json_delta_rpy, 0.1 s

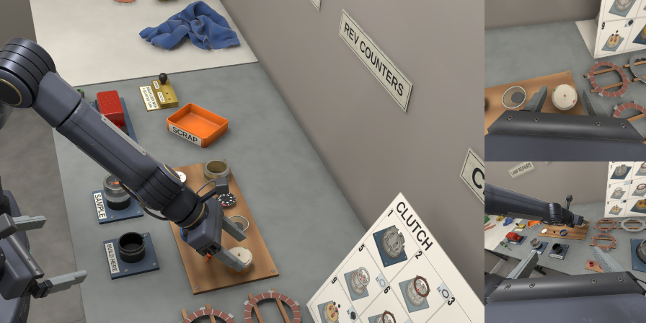R 275 -191 248, 68 56 -48, 51 -83 -24, 110. L 598 -56 51, 68 -14 -72, -20 -98 0, 70. Camera 400 -949 1044, 16 75 -64, 98 -18 4

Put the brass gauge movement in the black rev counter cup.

{"left": {"position": {"x": 0.2, "y": -0.2, "z": -3.5}}}
